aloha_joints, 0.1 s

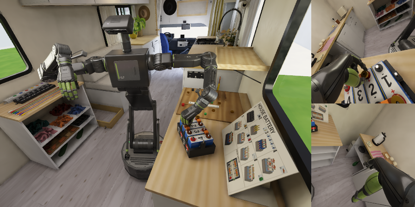R joints 86 63 -46 129 -92 95 -139, 380 -210 382, 0 -1 -100, 92 39 0, 96, tips 15 -12 123, 21 106 124, 4 106 125, -13 107 122, -28 104 102. L joints -41 94 22 101 128 -59 -81, 358 387 134, 1 0 -100, -23 97 0, 4, tips 5 -33 124, 24 -60 125, 6 -45 69, -10 -42 61, -21 -41 56. Torso joints 458. Base. Camera 1005 281 726, -82 -10 -56, -7 100 -7
[-0.715, 1.633, 0.390, 1.764, 2.235, -1.026, -1.409, 0.04, 0.005, -0.033, 0.124, 0.024, -0.060, 0.125, 0.006, -0.045, 0.069, -0.010, -0.042, 0.061, -0.021, -0.041, 0.056, 1.497, 1.092, -0.811, 2.251, -1.602, 1.658, -2.429, 1.00, 0.015, -0.012, 0.123, 0.021, 0.106, 0.124, 0.004, 0.106, 0.125, -0.013, 0.107, 0.122, -0.028, 0.104, 0.102, 0.458, 0.000, 0.000, 0.000]

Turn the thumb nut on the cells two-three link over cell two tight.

[-0.718, 1.635, 0.390, 1.763, 2.239, -1.023, -1.412, 0.00, 0.005, -0.043, 0.123, 0.025, -0.051, 0.123, 0.006, -0.045, 0.069, -0.010, -0.042, 0.061, -0.021, -0.041, 0.055, 1.497, 1.091, -0.811, 2.251, -1.602, 1.659, -2.429, 1.00, 0.015, -0.012, 0.123, 0.021, 0.106, 0.124, 0.004, 0.106, 0.125, -0.013, 0.107, 0.122, -0.028, 0.104, 0.102, 0.458, 0.000, 0.000, 0.000]
